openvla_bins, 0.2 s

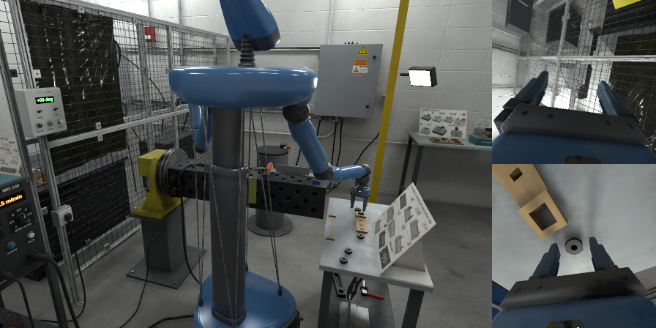R 643 248 1697, -1 95 31, -79 -20 57, 57. L -402 -395 1942, -42 14 89, -89 14 -44, 94. Base. Camera 791, 1 -95 -31

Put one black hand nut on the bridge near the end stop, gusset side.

128 135 130 128 128 128 155 128 128 128 128 128 128 255 128 128 128
